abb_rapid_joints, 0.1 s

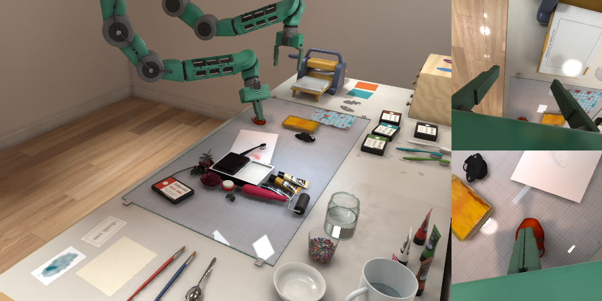R joints -47 2 20 72 111 108 47, 442 36 1, 48 -33 -82, -57 -82 -1, 0. L joints 21 -34 76 69 57 -143 121, 387 379 133, 1 -1 -100, 100 -8 1, 104. Torso joints 368. Base. Camera 1014 -1172 624, -45 74 -49, 85 53 2
T_ROB_R: MoveAbsJ [-47.2,1.8,20.3,72.2,110.8,107.6,46.9], vmax, fine, tool0;
T_ROB_R: g_MoveTo 0.0;
T_ROB_L: MoveAbsJ [20.8,-34.2,76.1,68.9,57.2,-143.2,121.5], vmax, fine, tool0;
T_ROB_L: g_MoveTo 104.0;
Set_torso [368.0];
Set_base [0.0,0.0,0.0];

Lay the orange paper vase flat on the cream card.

T_ROB_R: MoveAbsJ [-48.0,-2.5,20.9,76.4,115.0,102.0,41.9], vmax, fine, tool0;
T_ROB_L: MoveAbsJ [20.9,-34.4,76.2,69.0,57.2,-143.3,121.5], vmax, fine, tool0;
Set_base [-0.1,0.0,0.0];
